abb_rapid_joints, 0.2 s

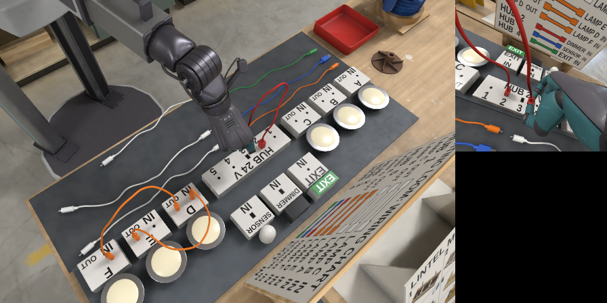R joints 10 84 150 1 -55 25, 758 -96 103, -5 28 -96, 85 -49 -19, 0, tips 18 35 104, 19 60 104, 7 32 70, -8 28 67, -17 30 60. Torso joints 685. Base. Camera 915 -472 769, -22 44 -87, 88 47 1
MoveAbsJ [10.2,83.6,149.8,0.8,-55.2,24.9], vmax, fine, tool0;
g_MoveTo 0.0;
Set_thumb [17.7,35.0,104.2];
Set_index [19.4,59.5,103.5];
Set_middle [6.7,32.2,70.1];
Set_ring [-8.0,28.4,66.7];
Set_little [-16.8,29.7,59.9];
Set_torso [684.8];
Set_base [0.0,0.0,0.0];

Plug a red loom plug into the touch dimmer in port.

MoveAbsJ [13.6,83.0,193.4,13.4,-51.4,17.5], vmax, fine, tool0;
Set_thumb [20.2,52.0,92.9];
Set_index [21.8,43.7,94.2];
Set_middle [6.6,32.4,70.7];
Set_ring [-8.7,28.5,62.9];
Set_little [-14.9,30.1,62.7];
